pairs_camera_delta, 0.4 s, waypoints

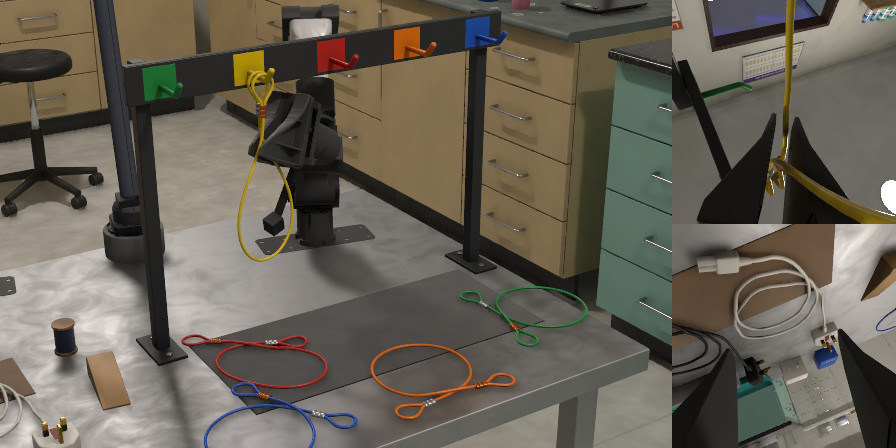R -535 95 1420, 47 88 -3, 83 -43 36, 75. L -102 -95 1436, -39 -12 -91, 90 14 -41, 13. Camera 744, -2 -92 -38

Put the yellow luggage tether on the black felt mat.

L: position x=-1 y=+0 z=-3 rotation rx=-0.2 ry=-0.2 rz=-0.1 grip=-13
